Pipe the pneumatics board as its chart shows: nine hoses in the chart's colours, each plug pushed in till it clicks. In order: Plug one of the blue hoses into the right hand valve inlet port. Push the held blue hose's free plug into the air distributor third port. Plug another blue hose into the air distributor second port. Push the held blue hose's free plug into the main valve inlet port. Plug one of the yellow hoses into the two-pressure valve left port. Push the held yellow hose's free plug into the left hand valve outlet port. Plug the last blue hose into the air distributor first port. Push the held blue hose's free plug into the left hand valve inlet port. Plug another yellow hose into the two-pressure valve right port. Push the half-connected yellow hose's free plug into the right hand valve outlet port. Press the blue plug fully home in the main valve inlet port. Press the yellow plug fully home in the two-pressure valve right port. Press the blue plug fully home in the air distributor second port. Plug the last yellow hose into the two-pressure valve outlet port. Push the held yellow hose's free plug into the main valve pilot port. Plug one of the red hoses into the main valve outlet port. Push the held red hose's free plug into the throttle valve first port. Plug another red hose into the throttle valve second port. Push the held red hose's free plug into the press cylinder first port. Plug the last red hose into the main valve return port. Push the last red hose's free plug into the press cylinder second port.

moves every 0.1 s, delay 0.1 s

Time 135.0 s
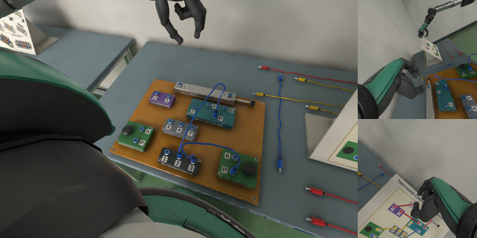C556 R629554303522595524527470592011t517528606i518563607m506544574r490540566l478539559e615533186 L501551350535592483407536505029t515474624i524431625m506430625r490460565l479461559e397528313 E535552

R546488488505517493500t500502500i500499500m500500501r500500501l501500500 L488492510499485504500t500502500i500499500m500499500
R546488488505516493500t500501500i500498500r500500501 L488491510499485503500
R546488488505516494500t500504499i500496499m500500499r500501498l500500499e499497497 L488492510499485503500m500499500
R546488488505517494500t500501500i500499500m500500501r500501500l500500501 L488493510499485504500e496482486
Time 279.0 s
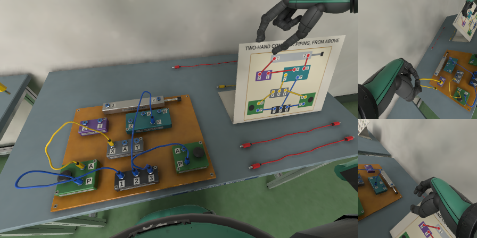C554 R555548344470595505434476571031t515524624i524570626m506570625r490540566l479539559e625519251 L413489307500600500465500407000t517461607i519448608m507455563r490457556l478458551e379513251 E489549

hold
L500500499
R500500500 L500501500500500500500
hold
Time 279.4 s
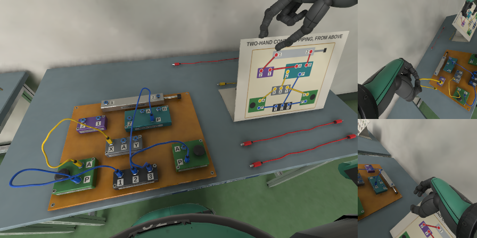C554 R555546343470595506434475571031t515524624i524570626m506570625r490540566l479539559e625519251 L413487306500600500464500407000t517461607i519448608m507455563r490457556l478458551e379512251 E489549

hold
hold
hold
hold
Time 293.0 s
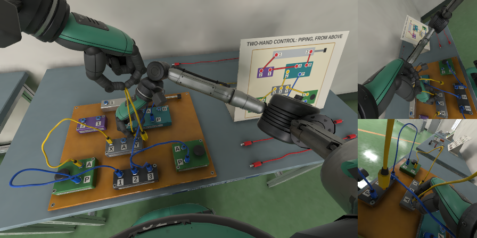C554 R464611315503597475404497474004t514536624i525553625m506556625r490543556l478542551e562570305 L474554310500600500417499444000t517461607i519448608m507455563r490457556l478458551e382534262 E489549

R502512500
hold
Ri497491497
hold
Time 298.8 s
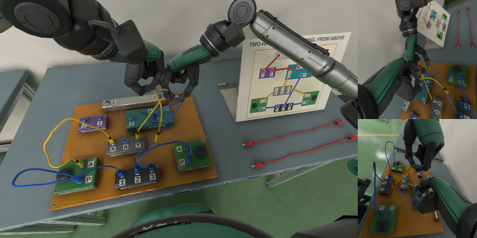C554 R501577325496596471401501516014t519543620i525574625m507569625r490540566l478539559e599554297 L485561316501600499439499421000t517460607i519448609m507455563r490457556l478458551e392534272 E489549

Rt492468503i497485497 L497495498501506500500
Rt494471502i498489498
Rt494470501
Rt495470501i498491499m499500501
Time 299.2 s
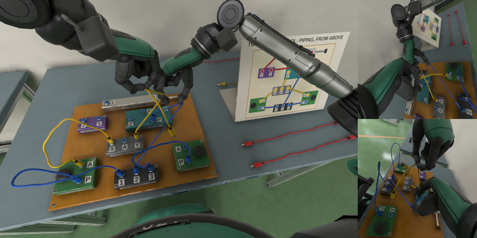C554 R497578323497596471400499506022t515530623i523565624m507568625r490540566l478539559e594556299 L482560315500600499431499428000t516459607i519446610m507455563r490457556l478458551e389535269 E489549

Rt495470501i498492499
Rt495470500i498493498
Rt496470500i499493499
Ri499494499
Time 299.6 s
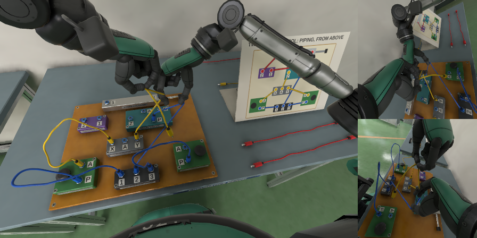C554 R497578323497596471400498506025t514527624i523565625m506569626r490540566l478539559e594556299 L482560315500600499431499428000t516459607i519446610m507455563r490457556l478458551e389535269 E489549

Rt496470500i499495499
Rt496470499
Ri499495498
Ri499495499
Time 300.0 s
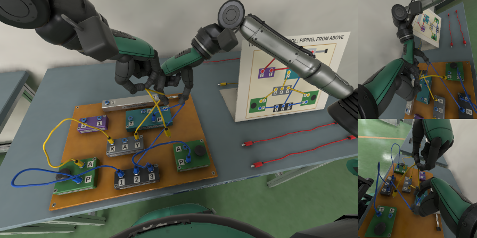C554 R497578323496596471400498506026t515526624i523566625m506569626r490540566l478539559e594556299 L482560315500600499431499428000t516459607i519446610m507455563r490457556l478458551e389535269 E489549

Rt496471500
Rt496472500i499496500
Rt496473500
Rt497474499
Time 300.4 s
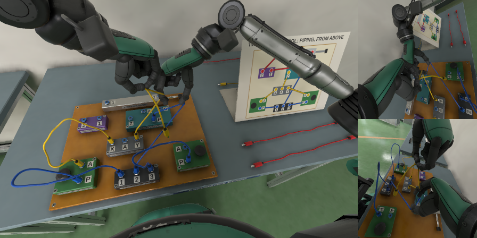C554 R497578323496596471400498506027t515526624i523568625m506569626r490540566l478539559e594556299 L482560315500600499431499428000t516459607i519446610m507455563r490457556l478458551e389535269 E489549

Rt497474500
hold
Rt496474500
Ri499494498
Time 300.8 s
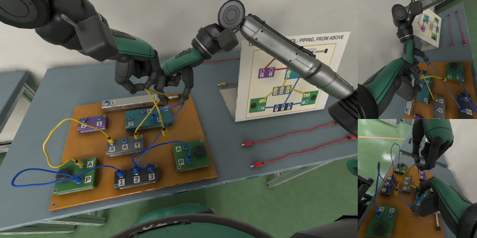C554 R497578323496596471400498506026t516528624i524569626m506569626r490540566l478539559e594556299 L482560315500600499431499428000t516459607i519446610m507455563r490457556l478458551e389535269 E489549

R510494505500500498500
Rt496474501
Rt496474501
hold
Rt497475501
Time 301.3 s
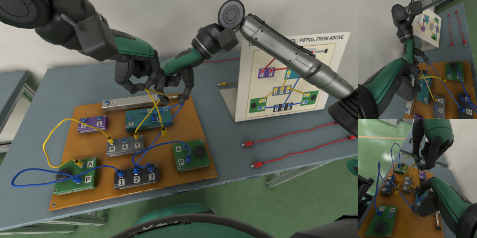C554 R497578323497596471400498506025t515529623i524568625m506569626r490540566l478539559e594556299 L482560315500600499431499428000t516459607i519446610m507455563r490457556l478458551e389535269 E489549

Ri499495500
hold
R507494505t496474501 L501497498
R505495505t496473501 L499497497
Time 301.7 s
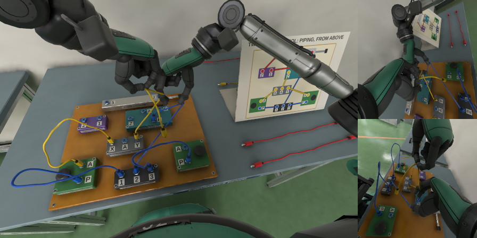C554 R497578323497596471400498506025t516529623i524570626m506569626r490540566l478539559e594556299 L482560315500600499431499428000t516459607i519446610m507455563r490457556l478458551e389535269 E489549

R502496504i499493499 L496497496
R498497504 L493497495
R493498503t496475501 L490497494
R488500503t497477500 L487496492
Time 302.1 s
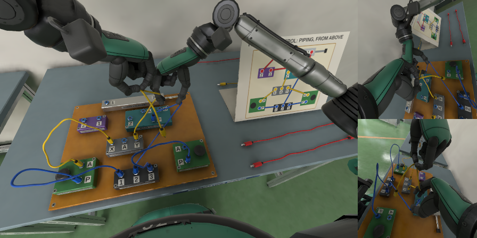C554 R494578324496596471400498506031t515523624i524568626m506568626r490540566l478539559e591556300 L479560314500600499431499428000t516458606i519446610m507455563r490457556l478458551e386535267 E489549

R485502503t497481500 L484496491i502510493
R481500501t497487499m501501499 L483497491
R479499500t497494499i500503500 L483497490
R478499500t498501500i501505501 L483497490
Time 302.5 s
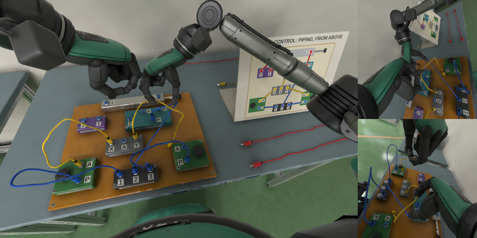C554 R486579324497596471400499506044t514507625i523563625m506569625r490540566l478539559e585557304 L471559311500600500431500428000t517458605i519448609m507455563r490457556l478458551e381535259 E489549

R478498500t499506500i501506500 L484497491
R479498499t502515501i501505501 L485496491
R481498499t502515500m499499501 L486495492
R484498499t502512500i500503501e488496506 L489496493
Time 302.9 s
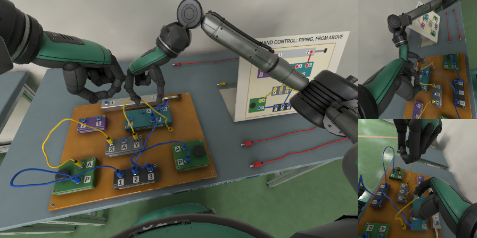C554 R477578324498596471400500506039t513516625i524568625m507570625r490540566l478539559e577558307 L464557307500600500431500428000t517458605i519448609m507455563r490457556l478458551e377534251 E489549

R489498500m499498500 L492497495
R493499500i499500500m500499500 L495498497
Ri500499500
Rt500501500
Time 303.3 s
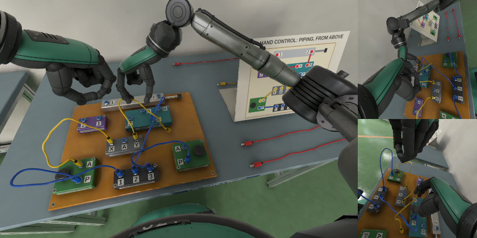C554 R472577324498596471400500506030t515524625i523570626m506568626r490540566l478539559e572556309 L461556305500600500431500428000t517458605i519448609m507455563r490457556l478458551e375534246 E489549

R500499500
hold
hold
hold
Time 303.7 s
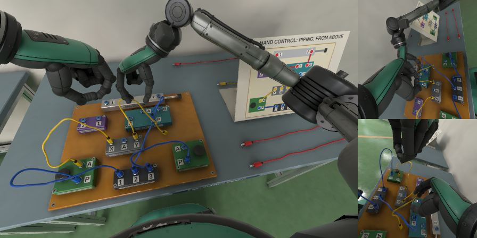C554 R472577324498596471400500506029t515525625i524569626m506568626r490540566l478539559e572556309 L461556305500600499431499428000t517458605i519448609m507455563r490457556l478458551e375534246 E489549

hold
hold
hold
Ri498506500
Ri498508501
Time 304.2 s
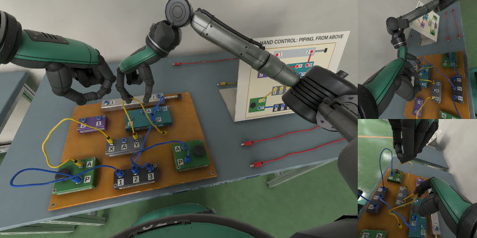C554 R472577324498596471400500506029t515525625i524569626m506568626r490540566l478539559e572556309 L461556305500600499431499428000t517458605i519448609m507455563r490457556l478458551e375534246 E489549

Ri498508501
Ri498508500
Ri498508500
Ri499508500
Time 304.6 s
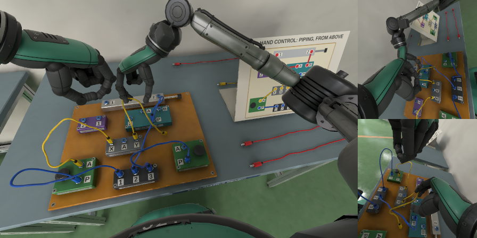C554 R472577324498596471400500506034t515525625i521577626m506570626r490540566l478539559e572556309 L461556305500600499431499428000t517458605i519448609m507455563r490457556l478458551e375534246 E489549

Ri500508500
Ri500508500
Ri500508499
Ri500508499
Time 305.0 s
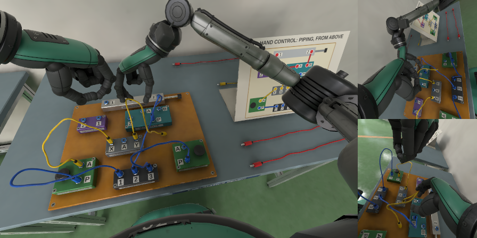C554 R472577324498596471400500506038t515525625i521587626m506569626r490540566l478539559e572556309 L461556305500600499431499428000t517458605i519448609m507455563r490457556l478458551e375534246 E489549

Ri500507499
Ri500504500
Ri500502500
Ri500502500
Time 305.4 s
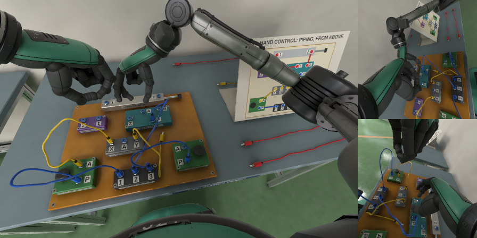C554 R472577324498596471400500506042t515525625i521595626m506568626r490540566l478539559e572556309 L461556305500600499431499428000t517458605i519448609m507455563r490457556l478458551e375534246 E489549

Ri500502500
Ri500502500
Ri500502500
hold
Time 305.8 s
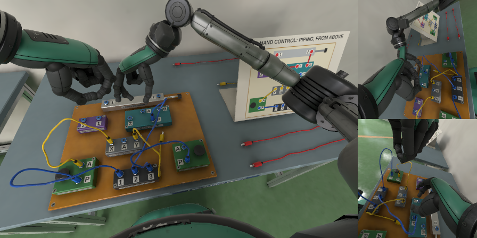C554 R472577324498596471400500506043t515525625i521598626m506568626r490540566l478539559e572556309 L461556305500600499431499428000t517458605i519448609m507455563r490457556l478458551e375534246 E489549

hold
R500489499 L499499499
R500478498500499499500 L497498498t501497498i501505496m500500501r499500501l500500501
R503468497502497499500 L495496497t501503500i500497498m500502504r499500503l501502503
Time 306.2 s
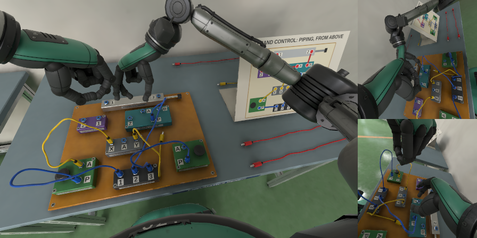C554 R472574324498596471400500506044t515525625i521599626m506568626r490540566l478539559e572556309 L461556304500600499431499428000t517458605i519448609m507455563r490457556l478458551e375533246 E489549

R509465498504495499500 L494495497t500509502i499491499m500501506r500502508l501503505
R519474500507492500500 L493493496t500511503i499490500m500501509r500501505l500501504
R528485502510489501500 L491492495t500508502l500501503
R534491502511487501500 L489491495t500503500m500500505r500500502
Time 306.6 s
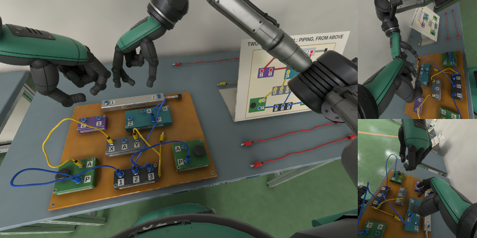C554 R478562324501598479400500497044t515525625i521599626m506568626r490540566l478539559e573550311 L458554303500600500431500428004t517467607i518439608m507457571r490459563l478461556e374533243 E489549

R535493503511487501500 L488489494l500500502
R535496503512487501500 L487489494r500500502l501500502
R535499503512487501500e527496488 L487490494r500500502
R536503503511487501500 L489490494l501500502
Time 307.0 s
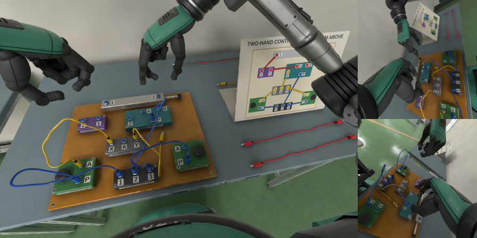C554 R493560326501600498403501477044t515525625i521599626m506568626r490540566l478539559e583549308 L452549301500600500431500428006t517468607i518438608m507457574r490459565l479461558e372531237 E489549

R536505504511487501500 L490491495r500501501l500500501
R536508504511487501500 L492493496
R535508504511487501500 L494495497
R529506503509490501500 L495496498
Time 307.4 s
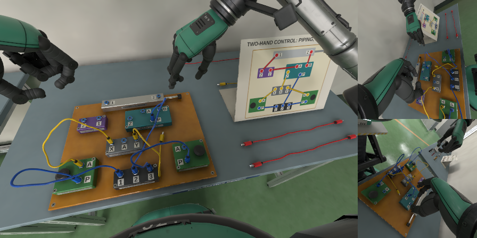C554 R509563328498599515409504459044t515525625i521599626m506568626r490540566l478539559e595549300 L448546299500600500431500428006t517468607i518438608m507457574r490460566l479461560e371530232 E489549

R520504502506493500500 L497497498
R510502501503496500500 L498498499
R503500501501499500500
R500500500
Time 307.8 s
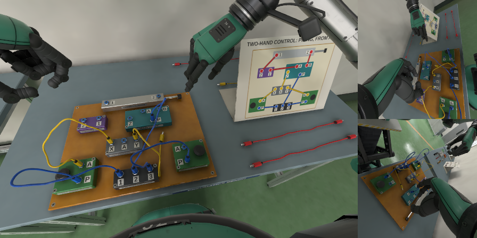C554 R516564330495597522413507451044t515525625i521599626m506568626r490540566l478539559e602549294 L447545298500600499431499428006t517468607i518438608m507457574r490460566l479461560e371529230 E489549

hold
hold
Rt500496501i499501500m500496497
Rt500485502i497503500m499484486
Rt500473501i495505499m499478469
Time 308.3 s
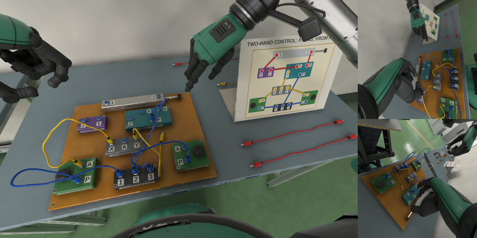C554 R516564329495597522413507451044t515524625i521599626m506567625r490540566l478539559e602549294 L447545298500600499431499428006t517468607i518438608m507457574r490460566l479461560e371529230 E489549

Rt501469497i496505498m500481457
Rt501477496m501491465
Ri498502499
Rm501500493
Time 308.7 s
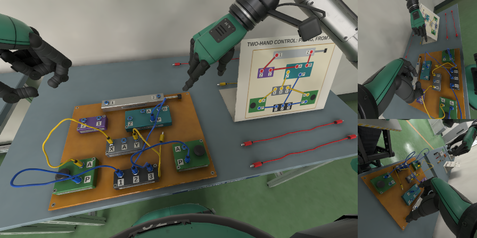C554 R516564329495597522413507451066t515492624i516602625m505543581r490540566l478539559e602549294 L447545298500600499431499428006t517468607i518438608m507457574r490460566l479461560e371529230 E489549

hold
Ri500503499
Rt500508501i500496501
Rt500514501i500490501
Rt500515500i500488501
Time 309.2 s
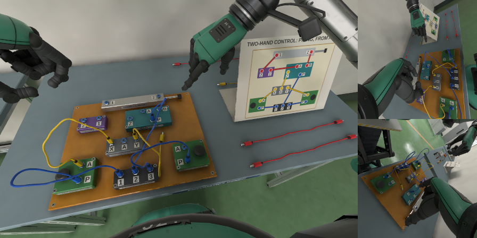C554 R516564329495597522413507451069t515489623i515604624m506543574r490540566l478539559e602549294 L447545298500600499431499428006t517468607i518438608m507457574r490460566l479461560e371529230 E489549

Rt500512495i500488495
Rt500511488i500489489
Rt500511484i501488483
Rt500509487i501490487
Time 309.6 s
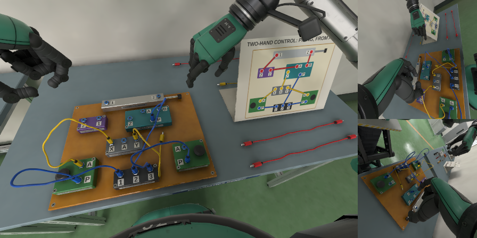C554 R516564329495597522413507451042t516508619i515586621m506543574r490540566l478539559e602549294 L447545298500600499431499428006t517468607i518438608m507457574r490460566l479461560e371529230 E489549

Rt501511493i502490493
Rt501510497i501490498
Rt501511499i501489500
Rt501508500
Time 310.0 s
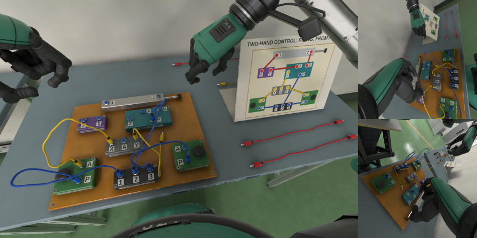C554 R516564329495597522413507451022t517521607i517572608m506543574r490540566l478539559e602549294 L447545298500600499431499428006t517468607i518438608m507457574r490460566l479461560e371529230 E489549

Ri501495500
Rt500503500i500496500
Rt499496499i500498499l501500500
Rt500495500i500499500
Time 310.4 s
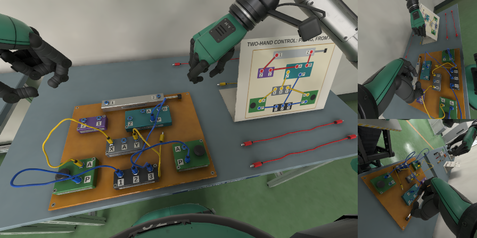C554 R516564329495597522413507451009t517529607i518564608m506543574r490540566l478539559e602549294 L447545298500600499431499428006t517468607i518438608m507457574r490460566l479461560e371529230 E489549

Rt500502500
Rt501504500
hold
Rt500501499i500497499r500500499
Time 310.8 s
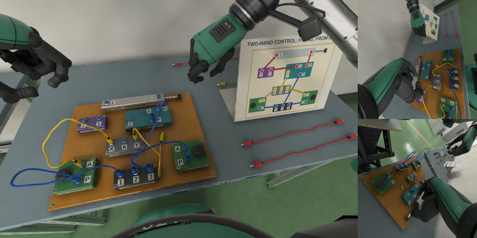C554 R516564329495597522413507451009t517529607i518563608m506543574r490540566l479539559e602549294 L447545298500600499431499428006t517468607i518438608m507457574r490460566l479461560e371529230 E489549

Rt500499500i500499500
Rt500501500i500499500
Ri500501500
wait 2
R499505499
R499511498
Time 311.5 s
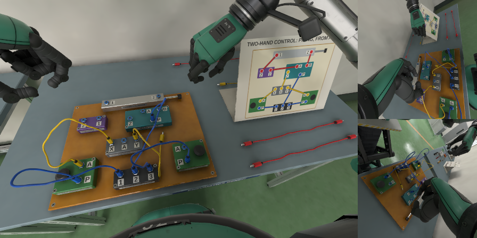C554 R516564329495597522413507451007t518531606i518563608m506543574r490540566l479539559e602549294 L447545298500600499431499428006t517468607i518438608m507457574r490460566l479461560e371529230 E489549

R498518497
R498522497500501500500
R497524496
R498524496500501500500
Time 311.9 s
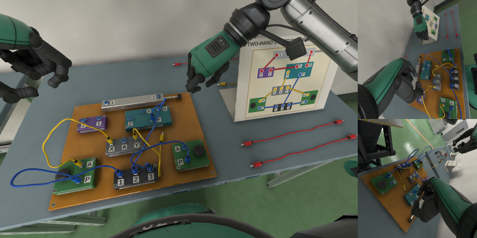C554 R515573328496597522413507452007t518531606i518563608m506543574r490540566l479539559e604551292 L447545298500600499431499428006t517468607i518438608m507457574r490460566l479461560e371529230 E489549

R498524496
R497524496501501500500e505503494
R497524496
R498524496500501500500
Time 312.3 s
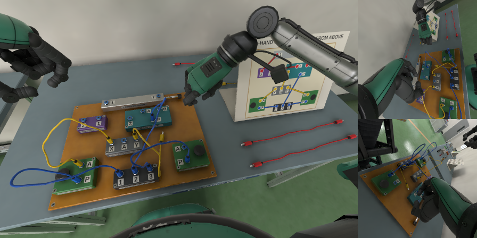C554 R514583326496597523412507453007t518531606i518563608m506543574r490540566l479539559e605553289 L447545298500600499431499428006t517468607i518438608m507457574r490460566l479461560e371529230 E489549

R498524496
R498524496500501500500
R497524497
R497524496500501500500
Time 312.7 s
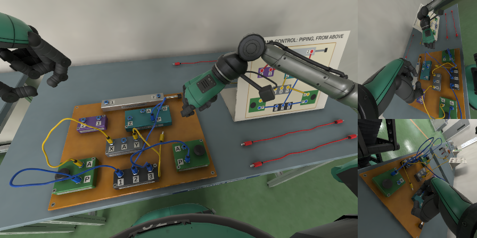C554 R513594324496597522412507454007t518531606i518563608m506543574r490540566l479539559e606556287 L447545298500600499431499428006t517468607i518438608m507457574r490460566l479461560e371529230 E489549

R498524496
R498523496
R498519497
R499513498500501500500
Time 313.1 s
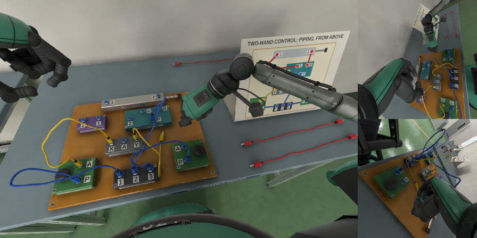C554 R512604323496597522411507454007t518531606i518563608m506543574r490540566l479539559e606559285 L447545298500600499431499428006t517468607i518438608m507457574r490460566l479461560e371529230 E489549

R499507499 L500500500
R500502499
hold
hold
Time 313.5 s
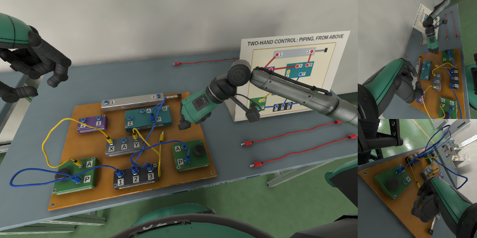C554 R512607322496598522411507455007t518531606i518563608m506543574r490540566l479539559e606560284 L447545298500600499431499428006t517468607i518438608m507457574r490460566l479461560e371529230 E489549

R496501498
R491503497500499501500
R486506495
R483508493500500501500
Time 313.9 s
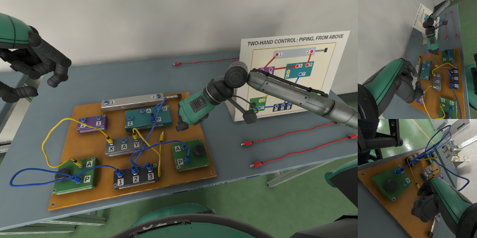C554 R509608321495597522411506454007t518531606i518563608m506543574r490540566l479539559e605561285 L447545298500600499431499428006t517468607i518438608m507457574r490460566l479461560e371529230 E489549

R481509492500500501500
R481508492500499501500
R481508492500499502500
R482509492
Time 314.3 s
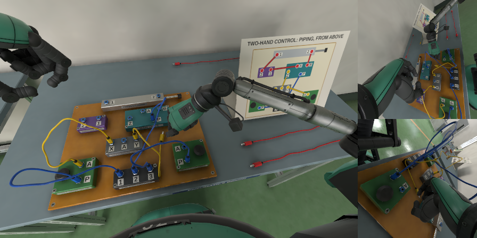C554 R501612318494597522411505454007t518531606i518563608m506543574r490540566l479539559e600566287 L447545298500600499431499428006t517468607i518438608m507457574r490460566l479461560e371529230 E489549

R484508493
R486507495500499501500
R486507495
R487507495
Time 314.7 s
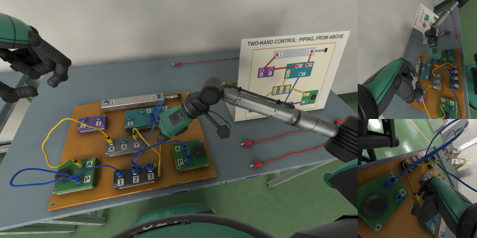C554 R494615315492597522412503453007t518531606i518563608m506543574r490540566l479539559e596570288 L447545298500600499431499428006t517468607i518438608m507457574r490460566l479461560e371529230 E489549

R487507495500500501500
R487507495
R488507495500500501500
R488506495
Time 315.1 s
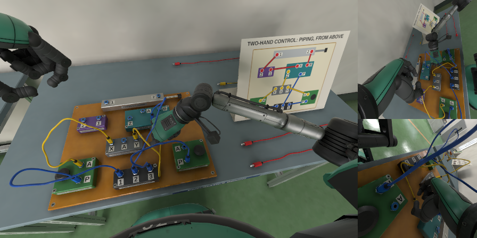C554 R488618313491597521412502453007t518531606i518563608m506543574r490540566l479539559e591573289 L447545298500600499431499428006t517468607i518438608m507457574r490460566l479461560e371529230 E489549

R490505496
R493504497499499501500e495500503
R497502499
R499500500500500500500
